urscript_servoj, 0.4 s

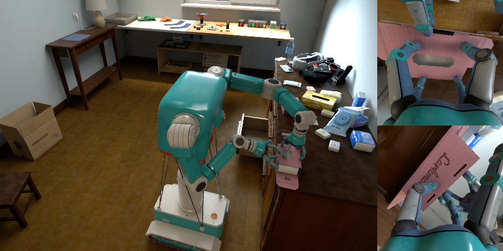R joints 11 -6 -48 114 -43 -64 42, 450 14 66, 93 18 -31, 32 -1 95, 18, tips 0 -16 125, 98 0 106, 0 15 123, -94 0 110. L joints 88 22 -71 67 87 -93 25, 520 40 79, -6 4 -100, -79 61 7, 97, tips 0 54 123, 54 0 123, 0 -56 123, -54 0 123. Torso joints 317. Base. Camera 299 -1032 924, -24 78 -58, 96 29 0
servoj([0.1981, -0.0999, -0.8332, 1.9893, -0.7530, -1.1150, 0.7305]) # right
rq_move(219) # right
set_thumb([0.000, -0.016, 0.125]) # right
set_index([0.098, 0.000, 0.106]) # right
set_middle([0.000, 0.015, 0.123]) # right
set_ring([-0.094, 0.000, 0.110]) # right
servoj([1.5432, 0.3783, -1.2411, 1.1707, 1.5110, -1.6148, 0.4294]) # left
rq_move(58) # left
set_thumb([0.000, 0.054, 0.123]) # left
set_index([0.054, 0.000, 0.123]) # left
set_middle([0.000, -0.056, 0.123]) # left
set_ring([-0.054, 0.000, 0.123]) # left
set_torso([0.317])
set_base([0.000, 0.000, 0.0000])

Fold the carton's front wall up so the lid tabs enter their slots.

servoj([0.2041, -0.1007, -0.8270, 1.9851, -0.7502, -1.1118, 0.7295]) # right
rq_move(220) # right
set_thumb([0.000, -0.017, 0.120]) # right
set_index([0.099, 0.000, 0.106]) # right
servoj([1.5382, 0.3837, -1.2501, 1.1978, 1.4943, -1.6059, 0.4473]) # left
rq_move(90) # left
set_thumb([0.000, 0.055, 0.123]) # left
set_index([0.055, 0.000, 0.123]) # left
set_middle([0.000, -0.051, 0.124]) # left
set_base([0.000, 0.000, -0.0004])
